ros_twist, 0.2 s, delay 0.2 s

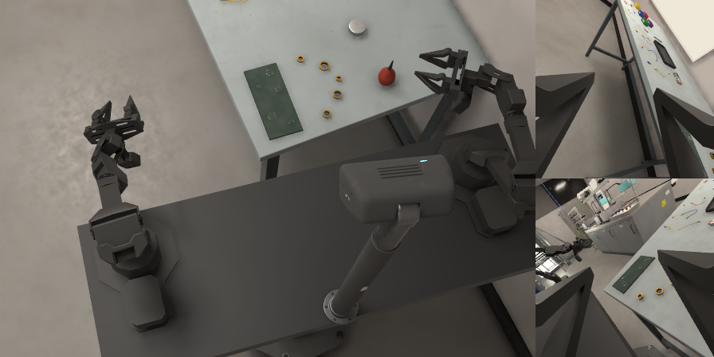R 266 -326 260, 55 83 -11, 79 -56 -25, 63. L 407 416 156, 90 -32 -31, -18 -90 40, 58. Camera -489 350 1705, 36 -14 -92, -27 -96 4

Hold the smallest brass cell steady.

right_twist: {linear: {x: 0.067, y: 0.052, z: -0.078}, angular: {x: 0.06, y: 0.40, z: -0.18}}
right_gripper: {position: 0.060}
left_twist: {linear: {x: 0.031, y: -0.140, z: -0.018}, angular: {x: 0.11, y: 0.07, z: -0.71}}
left_gripper: {position: 0.055}
